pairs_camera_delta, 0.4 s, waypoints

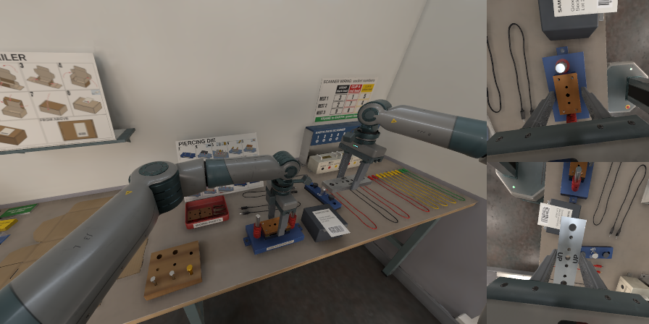R 396 74 620, 0 86 50, -29 -48 83, 54. L 122 233 612, 0 86 51, 29 49 -82, 68. Base. Camera 1375, 0 -86 -50

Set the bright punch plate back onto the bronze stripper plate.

R: position x=-7 y=-1 z=-4 rotation rx=+0.0 ry=+0.0 rz=-0.1 grip=-10 | L: position x=-27 y=-55 z=-49 rotation rx=+0.1 ry=+0.0 rz=+0.0 | base forward=+0 left=+0 turn_left=+0.0
